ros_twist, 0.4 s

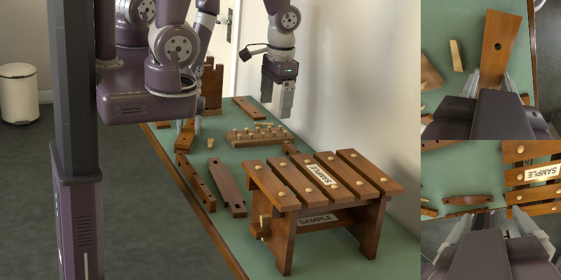R 321 -215 316, 0 1 -100, 0 -100 -1, 94. L 267 284 34, 0 1 -100, -87 50 1, 49. Base. Camera -322 -1427 842, 33 85 -42, 94 -34 5

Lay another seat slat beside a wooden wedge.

right_twist: {linear: {x: 0.000, y: 0.000, z: 0.000}, angular: {x: 0.00, y: 0.00, z: 0.00}}
right_gripper: {position: 0.094}
left_twist: {linear: {x: 0.001, y: 0.001, z: -0.022}, angular: {x: 0.00, y: 0.00, z: 0.00}}
left_gripper: {position: 0.039}
cmd_vel: {linear: {x: 0.000, y: 0.000}, angular: {z: 0.000}}
